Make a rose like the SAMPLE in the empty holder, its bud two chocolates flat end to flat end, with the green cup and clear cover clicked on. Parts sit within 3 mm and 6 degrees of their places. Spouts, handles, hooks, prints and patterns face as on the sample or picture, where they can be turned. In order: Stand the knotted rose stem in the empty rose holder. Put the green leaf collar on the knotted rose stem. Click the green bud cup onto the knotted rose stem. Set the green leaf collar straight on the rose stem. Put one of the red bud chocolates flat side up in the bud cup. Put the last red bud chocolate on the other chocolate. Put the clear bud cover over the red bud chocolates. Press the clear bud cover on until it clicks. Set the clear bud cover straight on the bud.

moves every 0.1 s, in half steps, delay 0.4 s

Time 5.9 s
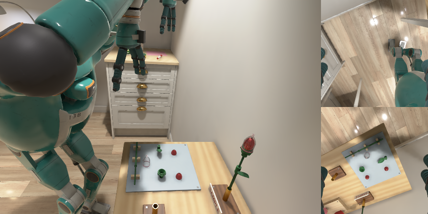C530 R485546371500600501532499595126t500425646i512574647m488574647e464520306 L513519461500600500468500405126t500575645i512426647m488426647e479496405

hold
hold
hold
hold
hold
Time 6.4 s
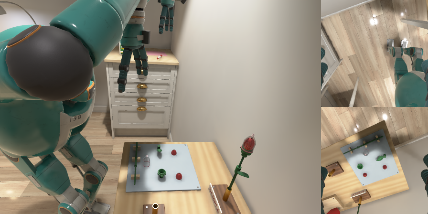C530 R487546370500600501528499596126t500425646i512574647m488574647e470520304 L511518461500600500472500404126t500575645i512426647m488426647e480496403

hold
hold
R502504492500498500500t500504500i500496500m500496500
R504510482500492500500t500512500i500488500m500488500e488496481
R504526474500476500500e481496469
R505542472500458500500t500510499i500490499m500490499e476494463
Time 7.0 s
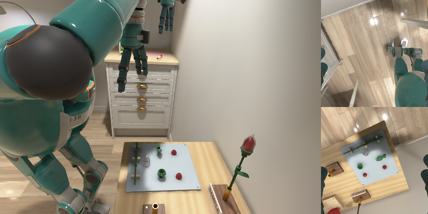C530 R487546370500600501528499596126t500425646i512574647m488574647e470520304 L511518461500600500472500404126t500575645i512426647m488426647e480496403

R506554473500444500500t500507500i500489500m500489500e474494463
R506554473500436500500t500506500i500489500m500489500e473494465
R505554472500432500500t500506500i500488500m500488500e482512471
R504558474500430500500t500506500i500489500m500489500e491534475
R506558477500432500500t500507500i500488500m500488500
